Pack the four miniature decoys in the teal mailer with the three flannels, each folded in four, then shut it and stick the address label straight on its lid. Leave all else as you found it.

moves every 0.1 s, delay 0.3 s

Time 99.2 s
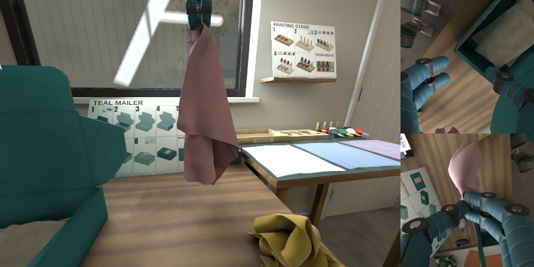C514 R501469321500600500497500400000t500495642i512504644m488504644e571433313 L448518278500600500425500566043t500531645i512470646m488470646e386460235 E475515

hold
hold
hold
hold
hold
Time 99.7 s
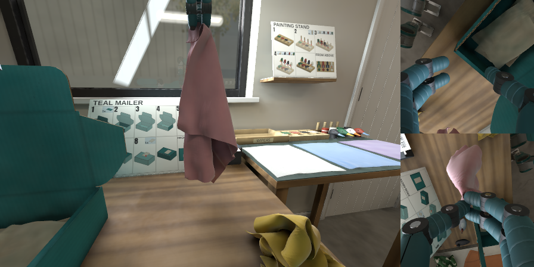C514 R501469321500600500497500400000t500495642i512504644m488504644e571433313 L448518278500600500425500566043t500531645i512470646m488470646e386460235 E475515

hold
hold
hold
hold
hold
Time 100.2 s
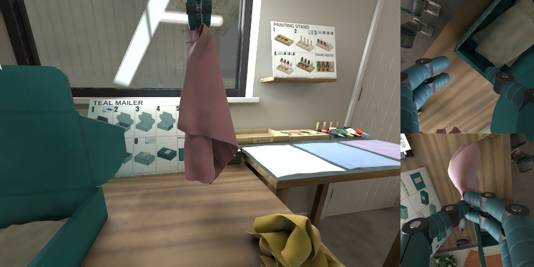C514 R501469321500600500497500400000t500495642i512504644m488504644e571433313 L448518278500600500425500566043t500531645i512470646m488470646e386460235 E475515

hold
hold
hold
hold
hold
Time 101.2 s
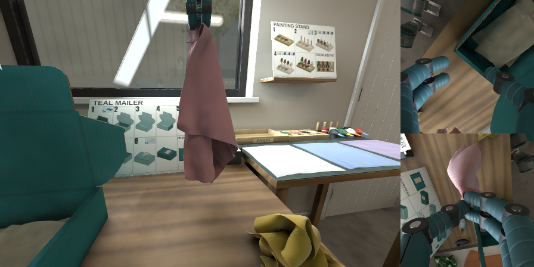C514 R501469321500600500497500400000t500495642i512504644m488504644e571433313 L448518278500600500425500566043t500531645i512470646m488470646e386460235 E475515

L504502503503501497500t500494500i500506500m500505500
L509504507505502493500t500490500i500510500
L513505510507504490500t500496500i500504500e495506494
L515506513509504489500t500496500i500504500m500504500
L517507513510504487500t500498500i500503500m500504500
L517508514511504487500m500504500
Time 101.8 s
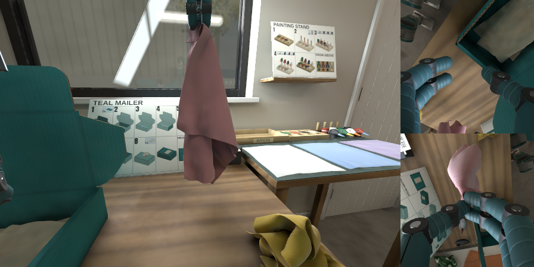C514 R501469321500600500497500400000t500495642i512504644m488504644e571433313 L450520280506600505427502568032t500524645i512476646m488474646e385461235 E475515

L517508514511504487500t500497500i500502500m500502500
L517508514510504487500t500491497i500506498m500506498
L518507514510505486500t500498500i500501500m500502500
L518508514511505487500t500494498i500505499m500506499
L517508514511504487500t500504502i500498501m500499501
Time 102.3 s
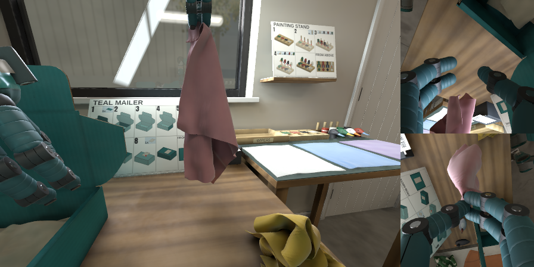C514 R501468321500600500497500400000t500495642i512504644m488504644e571433313 L460523288530593521433504574025t500521645i512480646m488479646e382468231 E475515

L517508514511504487500
L517508514510504487500
L518509514510504487500
L519509514510504486500
L518509514510504486500
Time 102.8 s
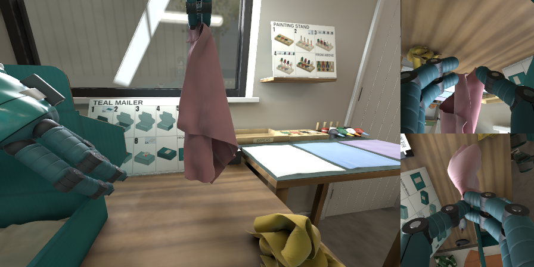C514 R501468321500600500497500400000t500495642i512504644m488504644e571433313 L470526296553578535441505580021t500520645i512481646m488481646e381480228 E475515

L518508514511505487500e507525499
L518508514511504487500
L516508513509504488500
L514507512508503490500
L511505509507502492500
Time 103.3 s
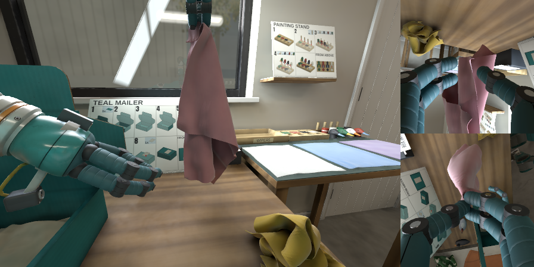C514 R501468321500600500497500400000t500495642i512504644m488504644e571433313 L480530304573555542449503586023t500521646i512480646m488481646e384494227 E475515

L508504506505501494500
hold
hold
hold
L503501501
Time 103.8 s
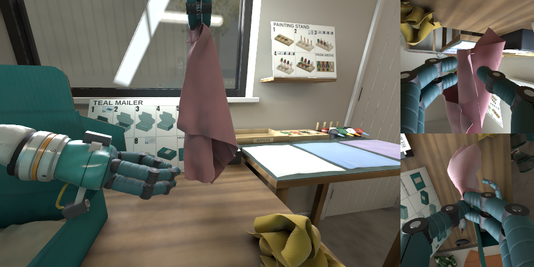C514 R501468321500600500497500400000t500495642i512504644m488504644e571433313 L486533309581537544452500588023t500521646i512480646m488481646e389507226 E475515

L507501503500501500500
L510502505
L512502506
L513502506
L513502506
L511502506
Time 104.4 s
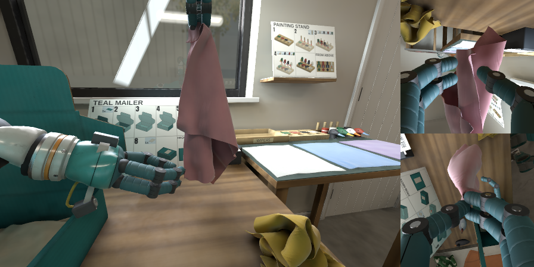C514 R501468321500600500497500400000t500495642i512504644m488504644e571433313 L489533310582537544453500588023t500521646i512480646m488481646e391508228 E475515

L510502505
L508501504
L506500503
hold
hold
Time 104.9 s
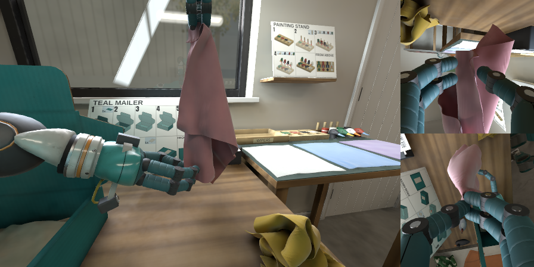C514 R501468321500600500497500400000t500495642i512504644m488504644e571433313 L495534313582537544453500588023t500521646i512480646m488481646e395509234 E475515

hold
Lt500495500i500504500m500504500
hold
Lt500495500i500504500m500504500
Lt500495500i500504500m500504500
Lt500495500i500504500m500504500
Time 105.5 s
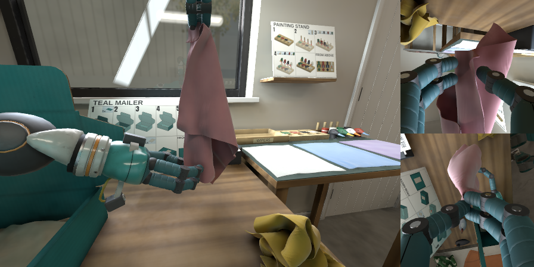C514 R501468321500600500497500400000t500495642i512504644m488504644e571433313 L497534314582537544453500588020t500519646i512482646m488482646e396509235 E475515

Lt500495500i500504500m500504500
Lt500495500i500504500m500504500
Lt500495500i500504500m500504500
Lt500495500i500504500m500504500
Lt500495500i500504500m500505500
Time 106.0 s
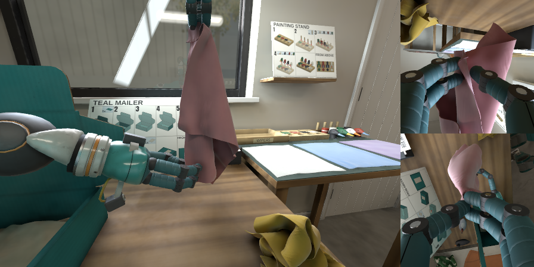C514 R501468321500600500497500400000t500495642i512504644m488504644e571433313 L496534314582537544453500588007t500511646i512487646m488488646e396509235 E475515

Lt500495500i500504500m500505500
Lt500495500i500504500m500505500
Li500505500m500506500
Lt500498499i500506499m500507499
Li500507499m500507499
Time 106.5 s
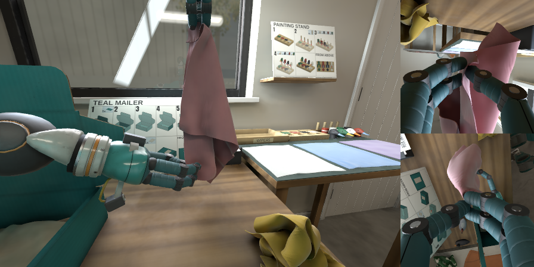C514 R501468321500600500497500400000t500495642i512504644m488504644e571433313 L496534314582537544453500588000t500506646i512492647m488492647e396509235 E475515

Lt500495498i500503499m500504498
Lt500486494i500509496m500509496
Lt500478488i500514492m500515492
Lt500473484i500519489m500520489
Li500519490
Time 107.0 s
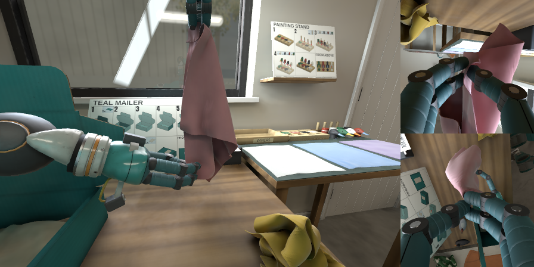C514 R501468321500600500497500400000t500495642i512504644m488504644e571433313 L496534314582537544453500588000t500507647i512493648m488495648e396509235 E475515

Li500518491
Lt500476486
hold
hold
hold
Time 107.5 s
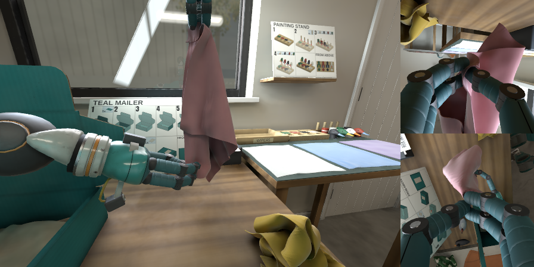C514 R501468321500600500497500400000t500495642i512504644m488504644e571433313 L496534314582537544453500588000t500504646i512495647m488495647e396509235 E475515

hold
hold
hold
hold
hold
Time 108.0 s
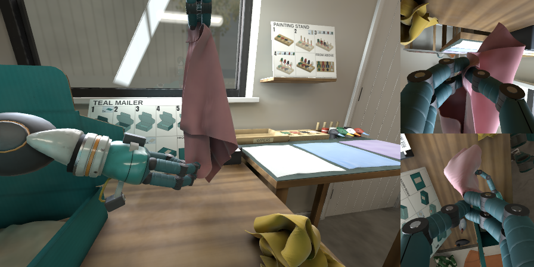C514 R501468321500600500497500400000t500495642i512504644m488504644e571433313 L496534314582537544453500588000t500504646i512494647m488495647e396509235 E475515

hold
hold
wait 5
R501503505500503500500 L499496496498499503500
R503507511500506500500 L497491492496498506500e490475506
R505512518500509500500 L494486488495498510500
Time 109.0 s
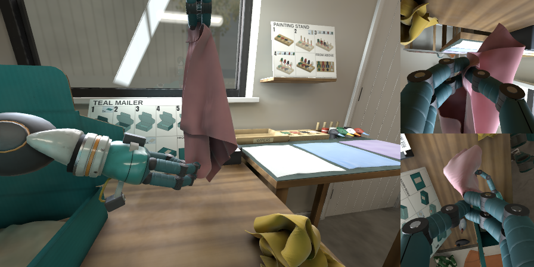C514 R501468321500600500497500400000t500495642i512504644m488504644e571433313 L496534314582537544453500588000t500504646i512494647m488495647e396509235 E475515

R506515522500512500500 L493484485493497512500
R506517523500513500500 L493482484492497513500
R505516522501513500500 L494480485492497512500
R505518521501513500500 L494478486492496513500
R505519518500513500500e505505501 L495478488491495513500
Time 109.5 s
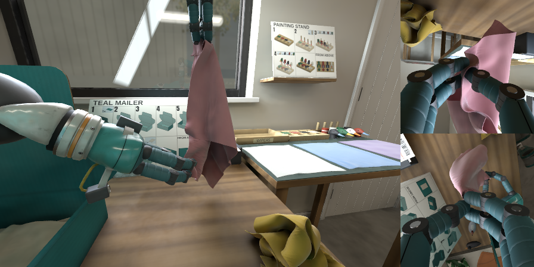C514 R503473328500600500484499401000t500495642i512504644m488504644e573436314 L494530309575551543450500587000t500503646i512495647m488495647e392498237 E475515

R505520515500512500500 L496476492491495512500
R504519512500511500500 L497475494491495512500e509462517
R503521510500511500500 L497474496490495512500
R503521509501511500500 L497474497490495511500
R503523507500511500500 L498474498490495511500
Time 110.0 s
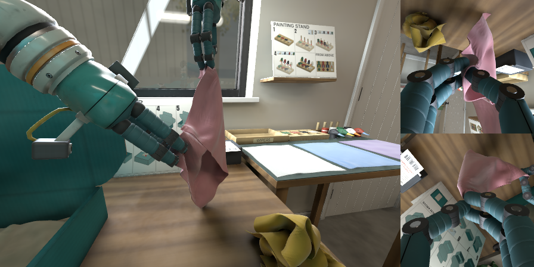C514 R505483338500600500462500408000t500495642i512504644m488503644e575439315 L491519302557572539443501582000t500503646i512495647m488495647e392482243 E475515

R502522506500510500500 L498472500491494511500
R502522506500510500500 L498472501491494511500
R502523504500511500500 L498472501490494511500
R502522502500512500500 L498471501490494511500
R502522500500512500500 L499470502491494511500
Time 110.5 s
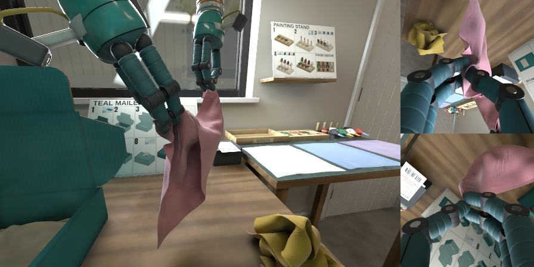C514 R507495343500600500444500417000t500495642i512504644m488503644e576444316 L489505300537588529435502576000t500503646i512494647m488495647e400464252 E475515

R501520498500513500500 L499471502492495510500
R500520495500514500500 L499471503492495509500
R499518490500514500500 L499471504492495507500
R498516487500515500500 L500471504493496506500
R497514484500515500500e503499499 L500472504495496506500
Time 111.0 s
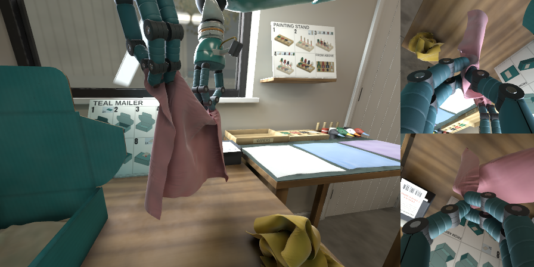C514 R508507344500600500427500431000t500495642i512504644m488503644e577449317 L488490300516597516427501568000t500503646i512494647m488495647e413448258 E475515

R497513482500515500500 L500473504495497505500
R497511482500515500500 L500476504496497504500e518479498
R498511484500513500500 L499479505496497503500e518476496
R498508488500510500500 L499483504497498502500e514481496
R499506492500507500500t500514493i500487494 L500486502499499502500e510486496
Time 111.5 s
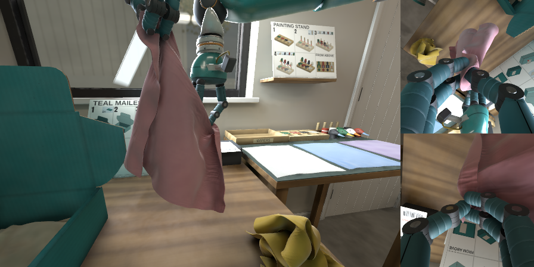C515 R507515336500600500411500454000t500495642i512504644m488503644e578450317 L487475302504600505422500563000t500502646i512494647m488495648e424437260 E475515

Le505491497
R501504500500501499500
L499498500500500499500
Rt500514492m500487494
hold
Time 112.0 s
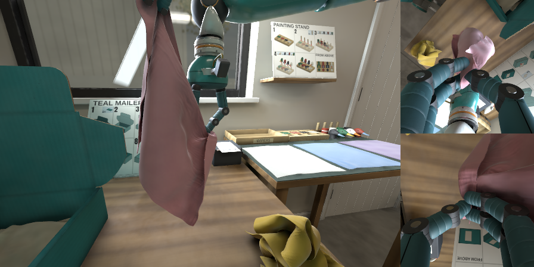C515 R505518330499600500405499468000t500496642i512505645m488504645e579450317 L487468304499600500420499560000t500502646i512494647m488495648e431429258 E475515

L500497499
Rt500511494i500489495m500489495
Rt500500499i500500499m500500499
Rt500487502i500512501m500512501
Rt500483503i500516501m500515501
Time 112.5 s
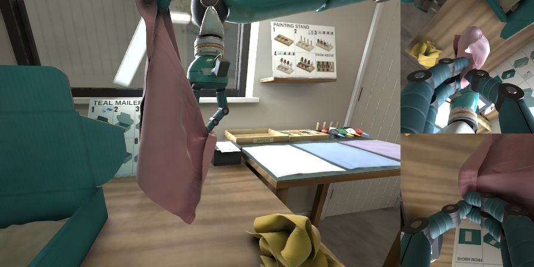C514 R505518330499600500405499468000t500496642i512505645m488505645e579450317 L487468304500600499420500560000t500502646i512494647m488495648e431428258 E475515

Rt500482503i500517502m500516502
Rt500490502i500510501m500509501
Rt500497501i500504501
hold
Rt500501500i500499500
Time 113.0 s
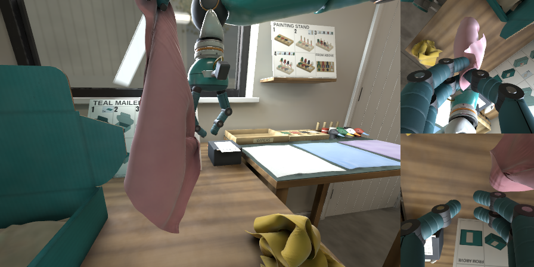C514 R506519331500600500405500469020t500481645i512518646m488518646e579451317 L487467304500600500420500560000t500502646i512494647m488495648e431428258 E475515

hold
hold
Rm500499500
hold
R503499501500504500500
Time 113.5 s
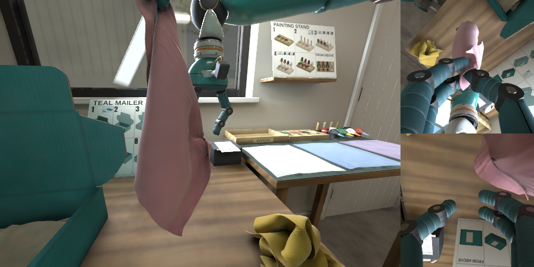C514 R506519331500600500405500469027t500478646i512522647m488522647e579450317 L487467304500600500420500560000t500502646i512494647m488495648e431428258 E475515

R508498503500508500500
R512496505500512500500
R515495507500516500500
R516495508500518500500
R516495507500517499500
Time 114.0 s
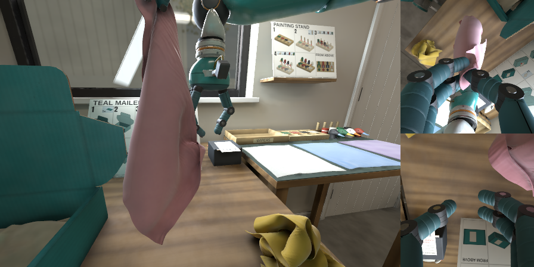C514 R507518331500600500403500474026t500478646i512521647m488521647e580450317 L487467304500600500420500560000t500502646i512494647m488495648e431428258 E475515

R515496505500517499500
R513496504500517500500
R512498501500518500500
R512498500500518500500e511495494
R511499499500517500500e510494494
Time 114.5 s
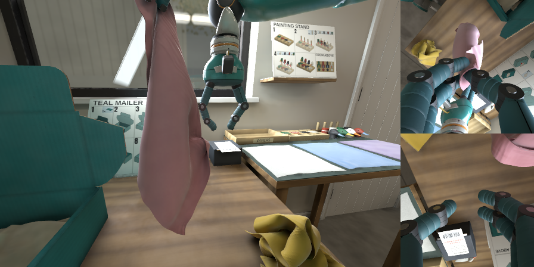C514 R515516335500600500400500504026t500478646i512521647m488521647e587449315 L487467304500600500420500560000t500502646i512494647m488495648e431428258 E475515

R510498498500517500500
R510500496500518499500
R509498497500517500500
R509499497500517500500
R509499497500517500500
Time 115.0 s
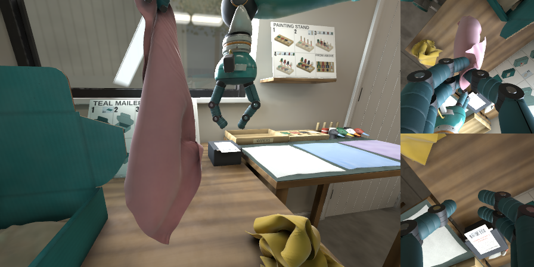C514 R521515335500600500407500536026t500478646i512521647m488521647e592448312 L487468304500600500420500560000t500502646i512494647m488495648e431429258 E475515

R509500496500517499500
R509500496500517500500
R509499497500518500500
R509499497500518500500
R509499497500516500500
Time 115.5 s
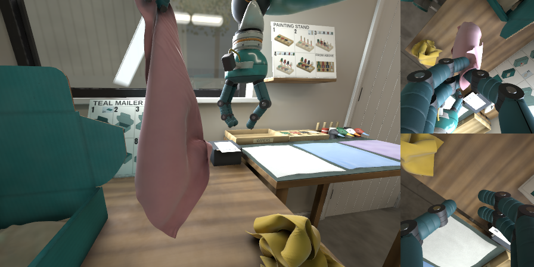C514 R526514333500600500423500564026t500478646i512521647m488521647e597447309 L487467304500600500420500560000t500502646i512494647m488495648e431428258 E475515

R508499497500514500500
R506499498499511500500
R504500498499507500500
R502500499500504500500
hold
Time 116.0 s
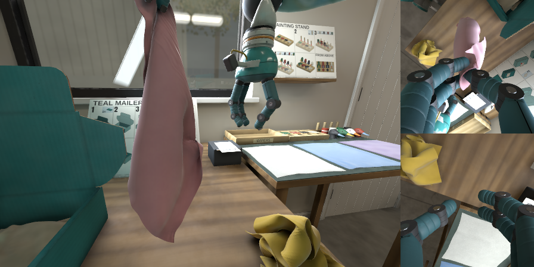C514 R531514331500600500447499584026t500478646i512521647m488521647e601446306 L487467304500600500420500560000t500502646i512494647m488495648e431428258 E475515

hold
hold
hold
hold
hold
